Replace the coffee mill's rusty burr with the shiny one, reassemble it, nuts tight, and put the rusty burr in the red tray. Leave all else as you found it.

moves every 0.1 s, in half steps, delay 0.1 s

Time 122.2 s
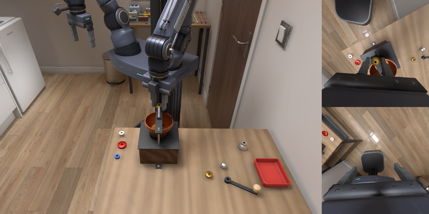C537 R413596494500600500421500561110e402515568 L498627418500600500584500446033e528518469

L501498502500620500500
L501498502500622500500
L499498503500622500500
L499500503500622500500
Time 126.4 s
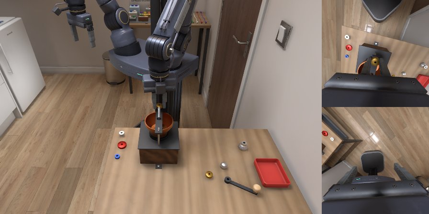C537 R413596494500600500421500561110e402515568 L498627418500600500599500514024e527517470

L499498503500378500500
L499498503500378500500
L499498503500378500500
L499498503500380500500
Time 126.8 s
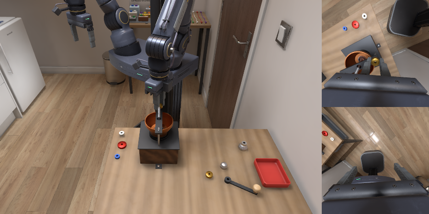C537 R413596494500600500421500561110e402515568 L498627418500600500543500590024e524516471

L499498503500380500500e486498503
L499498503500378500500
L499498503500384500500
L499496503500400500500
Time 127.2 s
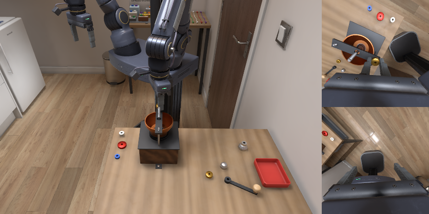C537 R413596494500600500421500561110e402515568 L498627418500600500469500595024e520516472

L499496503500420500500
L499496503500430500500e473498506
L499496503500444500500e457498510
L499496503500468500500
